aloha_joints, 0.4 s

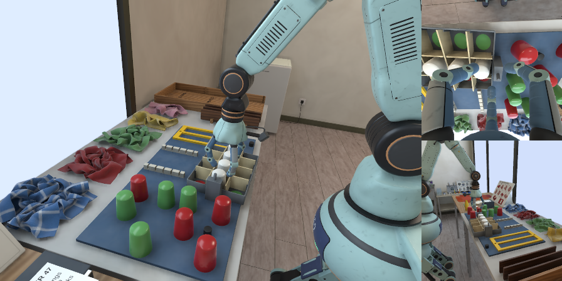R joints 5 11 128 0 33 -63, 349 -31 935, 0 -1 -100, 52 85 -1, 53, tips 0 -34 147, 30 17 146, -30 17 146. Torso joints 271. Base. Camera 265 562 1331, 20 -86 -47, -96 -26 8
[0.080, 0.191, 2.238, 0.004, 0.570, -1.105, 0.37, 0.000, -0.034, 0.147, 0.030, 0.017, 0.146, -0.030, 0.017, 0.146, 0.271, 0.000, 0.000, 0.000]

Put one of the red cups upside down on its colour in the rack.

[-0.136, 0.212, 2.292, -0.038, 0.496, -0.847, 0.37, 0.000, -0.034, 0.147, 0.030, 0.017, 0.146, -0.030, 0.018, 0.146, 0.271, 0.000, 0.000, 0.000]
